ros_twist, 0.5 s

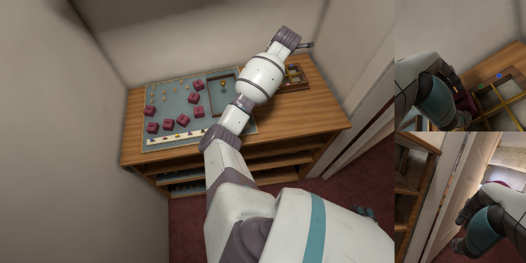R 428 -70 624, 56 13 -82, 83 -17 53, 30, tips 21 33 154, 30 83 155, 6 83 154. L 863 444 888, 3 1 -100, -82 -57 -3, 43, tips 21 -26 153, 30 -89 154, 6 -89 154. Base. Camera 61 249 1604, 38 40 -83, 51 -84 -18

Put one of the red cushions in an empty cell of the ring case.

right_twist: {linear: {x: 0.000, y: 0.000, z: 0.000}, angular: {x: 0.00, y: 0.00, z: 0.00}}
right_gripper: {position: 0.030}
right_thumb: {thumb_x: 0.000, thumb_y: 0.000, thumb_z: 0.000}
right_index: {index_x: 0.000, index_y: 0.000, index_z: 0.000}
right_middle: {middle_x: 0.000, middle_y: 0.000, middle_z: 0.000}
left_twist: {linear: {x: 0.002, y: 0.001, z: -0.017}, angular: {x: -0.02, y: 0.00, z: -0.02}}
left_gripper: {position: 0.028}
left_thumb: {thumb_x: 0.000, thumb_y: 0.000, thumb_z: 0.000}
left_index: {index_x: 0.000, index_y: 0.000, index_z: 0.000}
left_middle: {middle_x: 0.000, middle_y: 0.000, middle_z: 0.000}
cmd_vel: {linear: {x: 0.000, y: 0.000}, angular: {z: 0.000}}
